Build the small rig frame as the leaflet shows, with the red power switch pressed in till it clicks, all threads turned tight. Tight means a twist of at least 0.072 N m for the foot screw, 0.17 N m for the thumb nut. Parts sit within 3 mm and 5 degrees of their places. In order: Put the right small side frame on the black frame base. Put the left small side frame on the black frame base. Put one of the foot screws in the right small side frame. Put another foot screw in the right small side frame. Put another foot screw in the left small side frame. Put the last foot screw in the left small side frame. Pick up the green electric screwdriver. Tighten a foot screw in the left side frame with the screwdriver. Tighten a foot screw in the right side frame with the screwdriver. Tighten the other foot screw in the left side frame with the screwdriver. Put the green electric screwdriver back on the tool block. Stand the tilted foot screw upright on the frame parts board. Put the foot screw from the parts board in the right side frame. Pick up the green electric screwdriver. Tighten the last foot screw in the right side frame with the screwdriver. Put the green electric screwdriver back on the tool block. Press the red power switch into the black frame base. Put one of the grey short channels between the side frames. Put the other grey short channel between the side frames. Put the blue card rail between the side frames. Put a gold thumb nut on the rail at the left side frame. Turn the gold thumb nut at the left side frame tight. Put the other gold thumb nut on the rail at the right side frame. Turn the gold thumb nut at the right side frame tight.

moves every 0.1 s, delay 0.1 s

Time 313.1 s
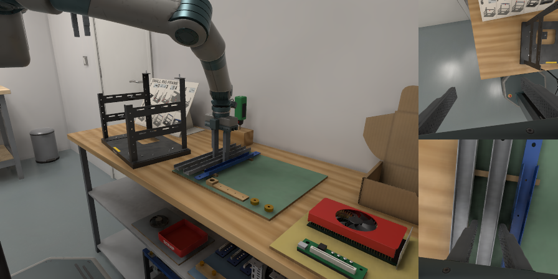C518 R511596492500600500570500428042e488477428 L342476607500600500570500429128e263439608

R499500499
hold
R499497499
R499485498e502490499
R496471496e504480492
R485461485
R472457473
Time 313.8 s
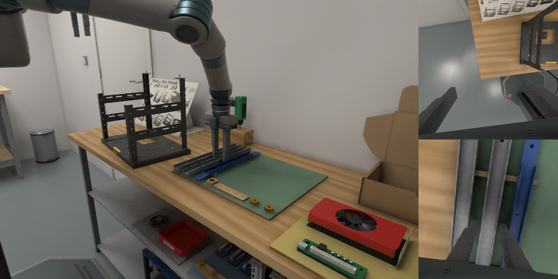C518 R511593492500600500570500428042e488474427 L343476607500600500570500429128e263438608

R462458461
R458464456
R462482461
R470501470
R481509482
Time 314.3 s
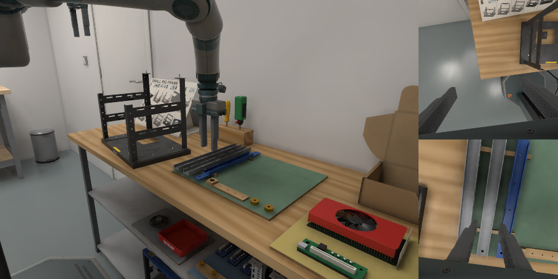C518 R497578478501600500570499428042e488464407 L342476607500600500570500429128e263438608

hold
R496504496500500501500
R498501498
hold
hold
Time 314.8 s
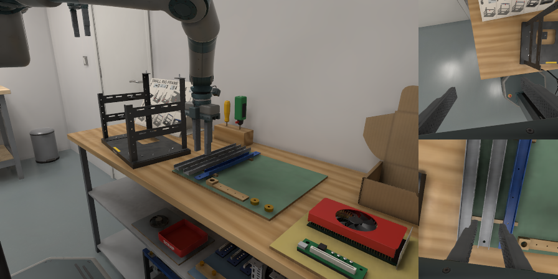C518 R494581475500600500570500428042e488465405 L343477608500600500570500429128e263438608

R508504508
R517509517e503505526
R528515528
R535518535
R538520539
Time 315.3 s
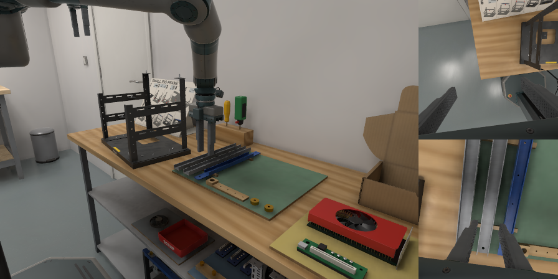C518 R498584479500600500570500428042e489466411 L342476607500600500570500429128e263438608

R536521537
R526524527
R515527514
R506521505
hold
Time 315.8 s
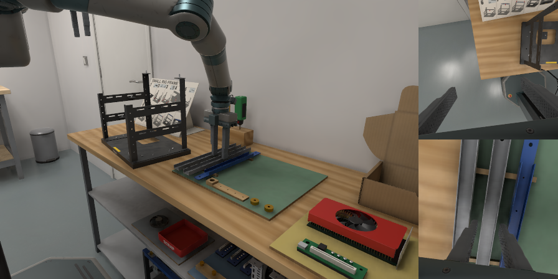C518 R510593492499600500570500428042e488474427 L343477608500600500570500429128e263438608

hold
hold
hold
hold
R498485498
R496471495
